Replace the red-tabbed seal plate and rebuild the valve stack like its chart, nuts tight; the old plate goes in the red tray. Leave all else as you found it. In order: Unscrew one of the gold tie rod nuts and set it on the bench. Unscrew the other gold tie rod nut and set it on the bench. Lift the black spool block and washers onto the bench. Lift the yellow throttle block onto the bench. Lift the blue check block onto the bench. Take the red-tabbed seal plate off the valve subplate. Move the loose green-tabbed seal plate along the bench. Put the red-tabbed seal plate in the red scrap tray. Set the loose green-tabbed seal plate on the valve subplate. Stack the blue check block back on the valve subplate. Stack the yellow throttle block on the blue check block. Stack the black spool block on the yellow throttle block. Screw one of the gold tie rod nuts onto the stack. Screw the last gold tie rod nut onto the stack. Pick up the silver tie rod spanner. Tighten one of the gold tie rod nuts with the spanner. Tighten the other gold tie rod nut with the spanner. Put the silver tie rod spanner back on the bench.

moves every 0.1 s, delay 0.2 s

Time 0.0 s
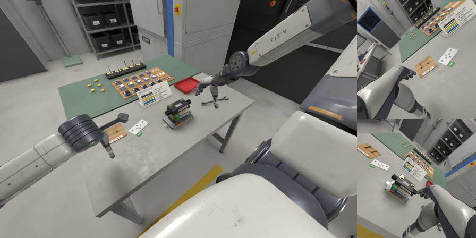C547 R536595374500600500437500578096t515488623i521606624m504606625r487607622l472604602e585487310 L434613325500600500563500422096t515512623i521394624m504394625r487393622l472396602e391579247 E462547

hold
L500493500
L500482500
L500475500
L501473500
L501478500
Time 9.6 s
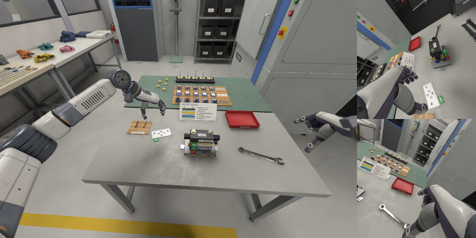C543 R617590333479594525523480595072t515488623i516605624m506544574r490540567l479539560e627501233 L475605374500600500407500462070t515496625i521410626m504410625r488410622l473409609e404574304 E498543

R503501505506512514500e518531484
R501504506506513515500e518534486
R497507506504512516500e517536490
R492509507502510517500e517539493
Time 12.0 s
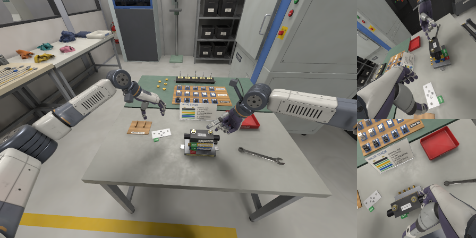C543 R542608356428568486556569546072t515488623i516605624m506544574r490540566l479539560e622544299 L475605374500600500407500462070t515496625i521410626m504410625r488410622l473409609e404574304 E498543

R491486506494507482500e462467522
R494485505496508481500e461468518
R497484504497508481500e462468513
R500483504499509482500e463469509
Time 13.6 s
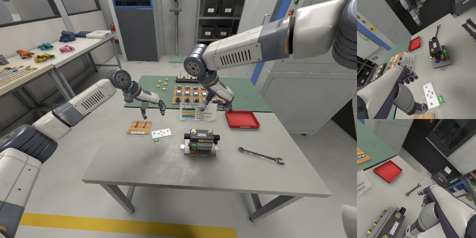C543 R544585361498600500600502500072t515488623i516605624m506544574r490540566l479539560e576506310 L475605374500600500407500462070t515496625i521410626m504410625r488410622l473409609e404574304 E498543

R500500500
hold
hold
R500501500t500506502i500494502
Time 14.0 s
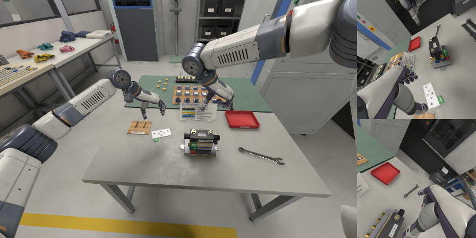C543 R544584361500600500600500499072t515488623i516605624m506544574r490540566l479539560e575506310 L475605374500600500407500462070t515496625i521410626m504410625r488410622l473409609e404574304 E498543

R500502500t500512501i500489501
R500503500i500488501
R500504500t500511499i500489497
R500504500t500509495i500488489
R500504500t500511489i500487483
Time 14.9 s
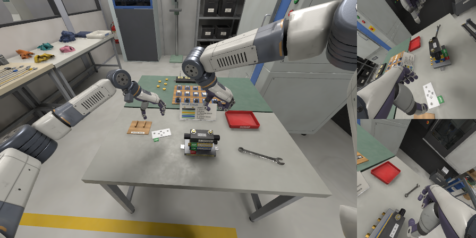C543 R544587361500600500600500499029t517515609i516576608m506544574r490540566l479539560e575508311 L475605374500600500407500462070t515496625i521410626m504410625r488410622l473409609e404574304 E498543

R500502500t500505499i500495500
R500501500i500498500
hold
Rt500502500
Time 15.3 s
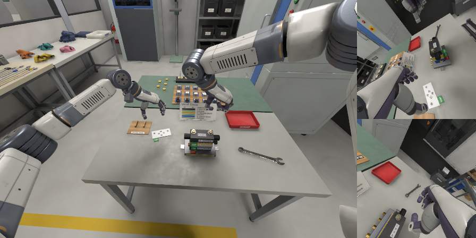C543 R544588361500600501600500500017t517524606i517569608m506543574r490540566l479539560e576508311 L475605374500600500407500462070t515496625i521410626m504410625r488410622l473409609e404574304 E498543

R500500500t500501500i500498499
Rt500505499i501493498m500500498r500500498l500500498
R500501500t500501500i500498500m501500500r500500499l501500500 L500501500
R500505500i500501501m500500501e499504499 L500505500e499502500
R500513500r500500501l500500501e499511499 L500513500e499510500
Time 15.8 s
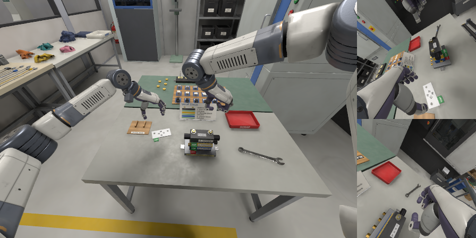C543 R544588361500600501600500500013t517526606i518564607m506543573r490540566l478539559e576508311 L475605374500600500407500462070t515496625i521410626m504410625r488410622l473409609e404574304 E498543

R500520500t501500500i500502500e499519500 L500520500e499519500
R500526500e500524501 L500525501e500524499
R500527500e500525502 L500527501e500525499
R500524500e500523501 L500524500e500523499
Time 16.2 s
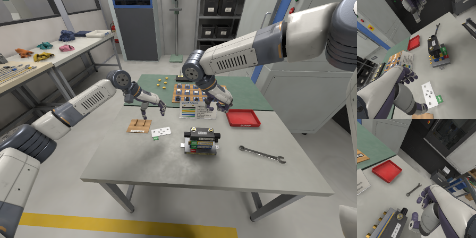C543 R544589361500600501600500500014t517526606i517567608m506543574r490540566l478539559e575509311 L475606374500600500407500462070t515496625i521410626m504410625r488410622l473409609e404575304 E498543

R500520500e500521500 L500521500e500521500
R500516500e500519498 L500516500e500519500
R500509500e500513498 L500510500e500513501
Re500505498
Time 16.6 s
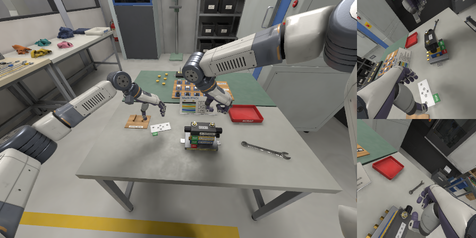C543 R544590361500600501600500500014t517526606i518567607m506543574r490540566l478539560e575508311 L475607374500600500407500462070t515496625i521410626m504410625r488410622l473409609e404574304 E498543

hold
hold
hold
R499509500499501500500 L500501500
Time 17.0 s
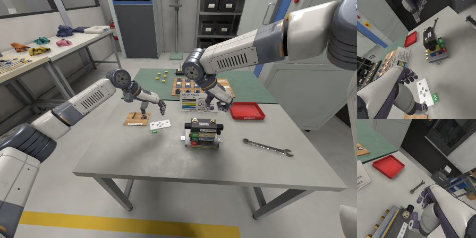C543 R544587361500600501600500500014t517526606i518567607m506543574r490540566l478539560e575507310 L475605374500600500407500462070t515496625i521410626m504410625r488410622l473409609e404573304 E498543

R497516500499502500500
R496521500500503500500
R496522500
R497519499500502500500
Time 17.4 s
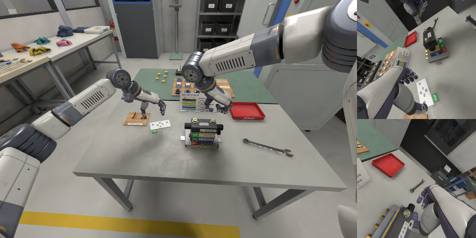C543 R544591360500600500600500498014t517526606i518567607m506543574r490540566l478539560e574509312 L475605374500600500407500462070t515496625i521410626m504410625r488410622l473409609e403573304 E498543

R498514500
R499511500e504512506
R500510500e506513506
R501509500
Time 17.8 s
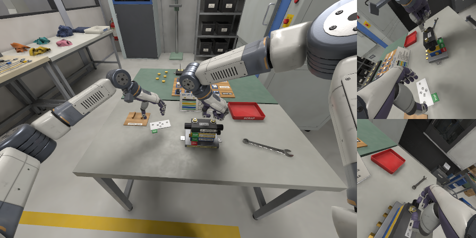C543 R542599360500600500600500495014t517526606i518567607m506543574r490540566l478539560e573513315 L475605374500600500407500462070t515496625i521410626m504410625r488410622l473409609e404573304 E498543

R500506500
R500503500
hold
R500500500
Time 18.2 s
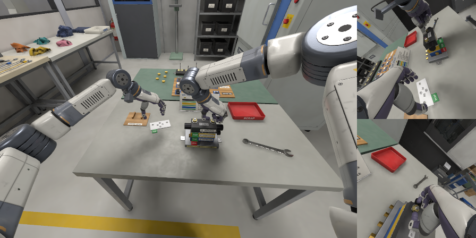C543 R542602360500600500600500495014t517526606i518567607m506543574r490540566l478539560e574517316 L475605374500600500407500462070t515496625i521410626m504410625r488410622l473409609e403573304 E498543

hold
Rt500505500i500495500
hold
hold
Ri501496500
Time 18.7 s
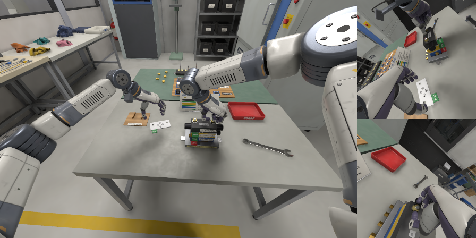C543 R542602360500600500600500495009t517530606i518564608m506543574r490540566l478539560e574518316 L475605374500600500407500462070t515496625i521410626m504410625r488410622l473409609e404573304 E498543

Rt500501500
Rt500502500i500499500
Rt500501500
Rt500502499i500495498m500500499r500500499l501500499
Rt501507496i502490495m500500497r500500497l501500497
Rt502512494i503485492
Rt501509495i502488493m500500497r500500497
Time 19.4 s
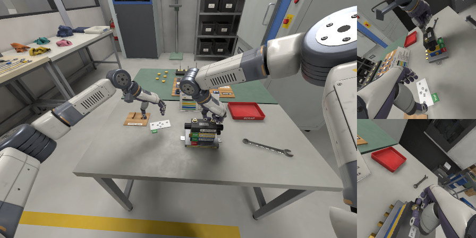C543 R542602360500600500600500495004t517534606i518562608m506543574r490540566l479539559e574517316 L475605374500600500407500462070t515496625i521410626m504410625r488410622l473409609e403573304 E498543

Rt501510496i502487494m500500497r500500497l501500498
R499500500500498500500t501509496m500500497l501501498
R499500500500485500500i502488494m500500497r500500497l501501498
R500500500500469500500t500508496i502489494m500500497r500500497l500500498e522499495
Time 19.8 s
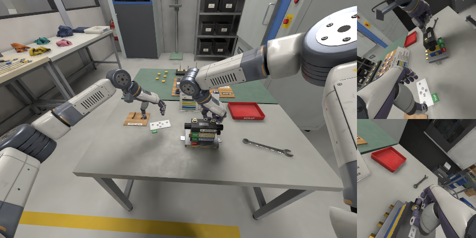C543 R542602360500600500600500496004t518534606i518562608m506543570r490540562l479539556e574517316 L475605374500600500407500462070t515496625i521410626m504410625r488410622l473409609e403573304 E498543

R500500500500455501500t500506497i502490495m500500497l500500498e538505493
R500500501499447501500i502492496m500500497r500501497l500500498e545507489
R500500501500444500500t500505497m500500497l500501498
R500501501500444500500t499504498i501494497m500501498e551511481
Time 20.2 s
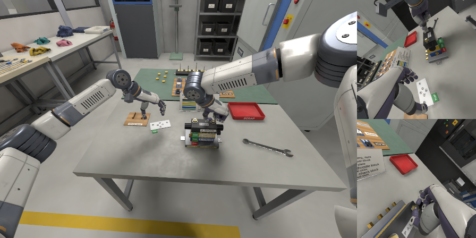C543 R543602360499600500590501543004t518533606i518561608m506543566r490539559l479540553e588518313 L475605374500600500407500462070t515496625i521410626m504410625r488410622l473409609e404573304 E498543

R500501502500444500500t500504498m500501498r500501499l500501499
R501500502500445500500t500503498i500495497m500501499l500501499
R501500502501447500500i501496498r500502499
R501501502500449501500i501497498e534511476
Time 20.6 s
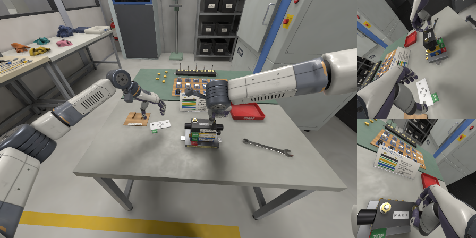C543 R542602361500600499530501595005t518532606i518560608m506544563r490541557l478541552e608523305 L475605374500600500407500462070t515496625i521410626m504410625r488410622l473409609e403573304 E498543

R501501503500455501500t499503498m500500501r499501500l500500501
R501501503500462501500
R500501503500467500500
R500501504500468500500t499504498e510517497
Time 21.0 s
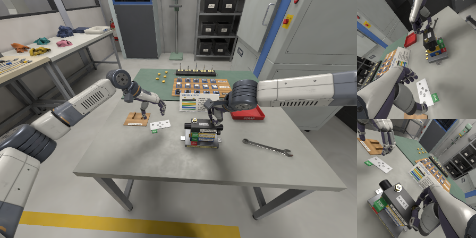C543 R542602361500600500467500594005t519532606i518560608m506545563r490542556l478542551e618526298 L475605374500600500407500462070t515496625i521410626m504410625r488410622l473409609e403573305 E498543

R500501504500467501500i500496498e511530500
R499501504499466501500t499505497i500497499m500500499r500501499l501500499e509540504
R498501503499465501500t498502499i499502501m500499507r500498506l501498505e502542509
R497500502499460501500t499503500e494541514
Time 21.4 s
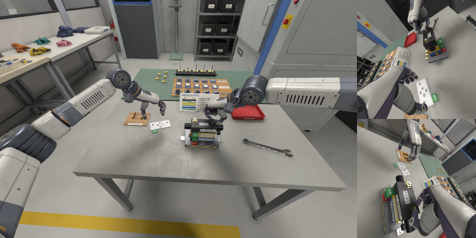C543 R543602361500600501423500563004t519532607i519557606m506545564r490542557l478542552e624538297 L475605375500600500407500462070t515496625i521410626m504410625r488410622l473409609e403573305 E498543

R497500501499454500500
R497501501499449500500t499503499i500502501r500500502
R497501500498445500500i500501501m500500502r500500502l500500502
R496500498498444500500t499503498m500500502
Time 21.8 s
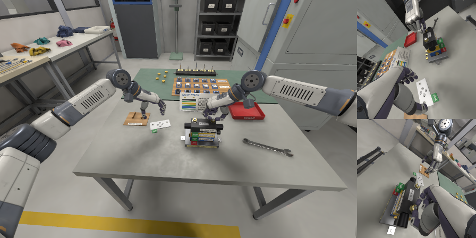C543 R543601362500600501402500517004t518532608i518560607m506543570r490540562l479540557e622549301 L475605374500600500407500462070t515496625i521410626m504410625r488410622l473409609e403573304 E498543

R496500498498443500500i500499499m500500502r500500502e453502532
R497500498498443500500t500503499i500498499m500500502r500500502l501500501e451494529 Le499498499
R498499498499443500500i500497499m500500502
R499499498499444500500e455493519
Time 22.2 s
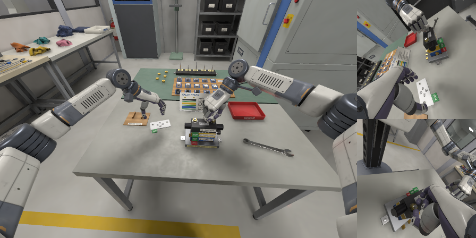C543 R542602362500600501425500433003t517535606i518562608m506543572r490540565l478539558e601553316 L475605374500600500407500462070t515496625i521410626m504410625r488410622l473409609e403573304 E498543

R499500498499444499500l500500501e458482514
R500500499500450499500t501502499e466477510
R500500499500457500500i501496498e474476506
R501500500499472500500t501501499i501495498
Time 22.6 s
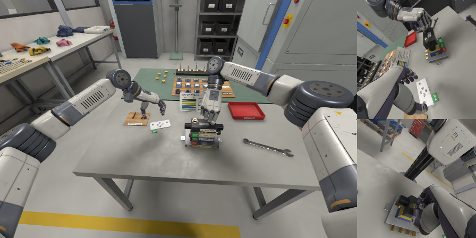C543 R541602361500600500497500400003t517535607i518562609m506543574r490540566l479539559e584546322 L475605374500600500407500462070t515496625i521410626m504410625r488410622l473409609e404573304 E498543

Rt500499500i501495497
Rt500498501i501494497
hold
Rt500495500i500498497
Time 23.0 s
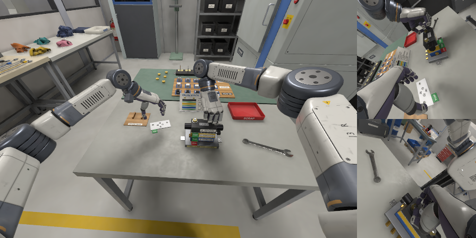C543 R542602361500600499529499404002t518536606i518562609m506543574r490540566l478539560e580543323 L475605374500600500407500462070t515496625i521410626m504410625r488410622l473409609e404573304 E498543

Rt500491501i500503497
Rt500491501i500504497
Rt500495500i500504498
R499500500500501500500i500503501
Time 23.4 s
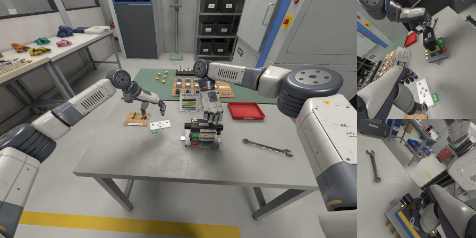C543 R542602361500600499529500404009t517529607i518563607m506543574r490540566l478539560e580543323 L475605374500600500407500462070t515496625i521410626m504410625r488410622l473409609e403573304 E498543

R499500500500513500500
R500501500500529500500e512502497
R501501501500544500500
R500500501501553500500i499500501e533501490
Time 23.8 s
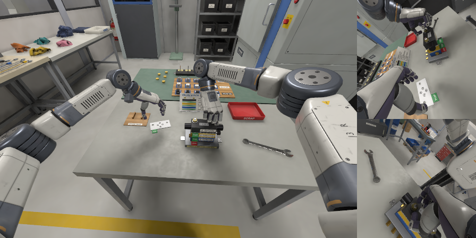C543 R541602361500600500523500403014t518526606i518567607m506543574r490540566l478539560e581543323 L475605374500600500407500462070t515496625i521410626m504410625r488410622l473409609e404573304 E498543

R500500501500557500500
R501499500500558500500e547497479
R501500500500558501500
R501499501501558501500e549491469
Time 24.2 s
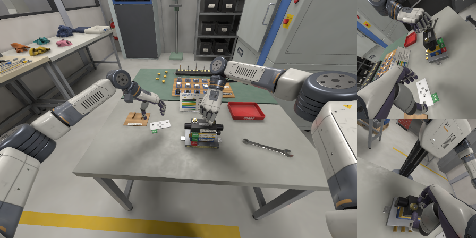C543 R541602361501600500443500418014t518526606i517567608m506543574r490540566l478539560e598544317 L475605374500600500407500462070t515496625i521410626m504410625r488410622l473409609e403573304 E498543

R501499500501558501500
R501499500500558501500e538485467
R501500499500552501500
R500500500501546500500e516474477
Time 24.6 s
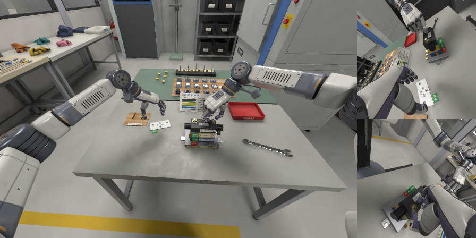C543 R542602362501600500403501477014t518526606i517567608m506543574r490540566l478539560e612541307 L475605374500600500407500462070t515496625i521410626m504410625r488410622l473409609e403573304 E498543

R500500499501541500500
R500499499501535501500e497465488
R500499499500530501500
R500499500500528500500e484465497
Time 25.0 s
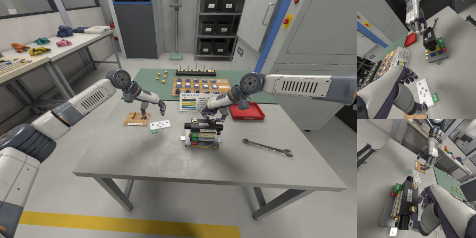C543 R542602362500600500414500551014t518526606i517567608m506543574r490540566l478539560e620527297 L475605374500600500407500462070t515496625i521410626m504410625r488410622l473409609e403573304 E498543

R501500500500527500500e486475499
R500501499499528500500e493491501
R500501499499530500500e501508504
R500500501500532500500e505519507
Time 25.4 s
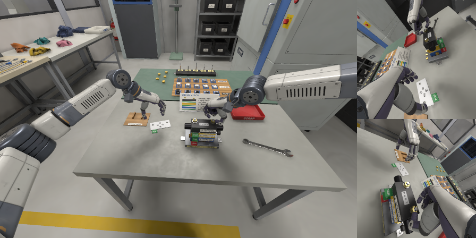C543 R543602361500600500440500580014t518526606i517567608m506543574r490540566l478539560e615517296 L475606374500600500407500462070t515496625i521410626m504410625r488410622l473409609e404573304 E498543

R501499501501534500500e502524511
R501500500500543499500e491520519
R500500500500552499500
R499500500500556500500
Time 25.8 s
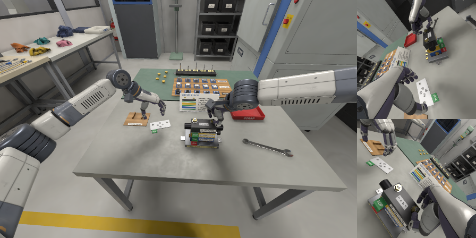C543 R543602361499600500485500599014t518526606i517567608m506543574r490540566l478539560e615526301 L475605374500600500407500462070t515496625i521410626m504410625r488410622l473409609e403573304 E498543

R498500499500558500500e452493529
R499500499500558499500
R499500499499558499500e452498523
R499501498499559500500e454500519
